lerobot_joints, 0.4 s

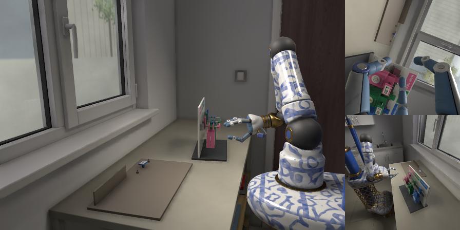R joints 64 30 -21 134 80 93 -154, 336 -241 1025, 93 32 -18, 23 -12 97, 57, tips 0 -36 146, 32 18 146, -32 18 146. Torso joints 529. Base. Camera 174 983 1351, 32 -92 -21, -95 -33 -2
{"j1.pos": 63.8, "j2.pos": 29.9, "j3.pos": -20.6, "j4.pos": 134.2, "j5.pos": 79.7, "j6.pos": 92.8, "j7.pos": -154.1, "grip.pos": 40, "thumb_x.pos": 0.0, "thumb_y.pos": -36.4, "thumb_z.pos": 146.2, "index_x.pos": 31.6, "index_y.pos": 18.2, "index_z.pos": 146.3, "middle_x.pos": -31.9, "middle_y.pos": 18.3, "middle_z.pos": 146.3, "t1.pos": 528.6, "forward.pos": 0.0, "left.pos": 0.0, "turn_left.pos": 0.0}

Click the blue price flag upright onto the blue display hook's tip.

{"j1.pos": 51.7, "j2.pos": 21.4, "j3.pos": -16.5, "j4.pos": 134.8, "j5.pos": 78.3, "j6.pos": 79.7, "j7.pos": -155.6, "grip.pos": 40, "thumb_x.pos": 0.0, "thumb_y.pos": -36.4, "thumb_z.pos": 146.2, "index_x.pos": 31.7, "index_y.pos": 18.3, "index_z.pos": 146.3, "middle_x.pos": -32.0, "middle_y.pos": 18.2, "middle_z.pos": 146.3, "t1.pos": 528.6, "forward.pos": -0.2, "left.pos": -0.2, "turn_left.pos": 0.0}
